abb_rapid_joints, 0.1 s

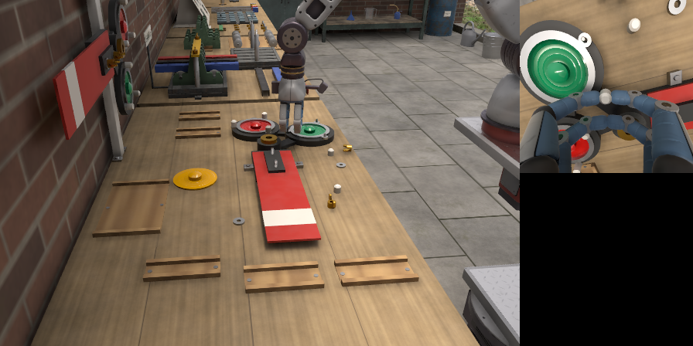R joints 12 40 101 0 39 -89, 839 -118 46, 0 1 -100, 24 97 1, 11, tips 18 -14 130, 18 13 131, -18 7 128, -18 -6 128. Torso joints 404. Base. Camera 1018 1017 522, -7 -88 -47, -100 9 -1
MoveAbsJ [12.1,39.6,101.4,0.5,39.3,-88.9], vmax, fine, tool0;
g_MoveTo 10.6;
Set_thumb [18.3,-14.0,130.4];
Set_index [18.4,12.7,130.8];
Set_middle [-18.4,6.8,128.2];
Set_ring [-18.4,-5.5,127.8];
Set_torso [403.8];
Set_base [0.0,0.0,0.0];

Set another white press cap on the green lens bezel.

MoveAbsJ [15.7,42.9,94.7,0.3,42.8,-102.3], vmax, fine, tool0;
g_MoveTo 0.0;
Set_thumb [18.3,-10.0,127.4];
Set_index [18.4,4.7,126.8];
Set_middle [-18.4,5.8,127.2];
Set_ring [-18.4,-4.6,126.8];
Set_base [0.2,0.0,0.0];
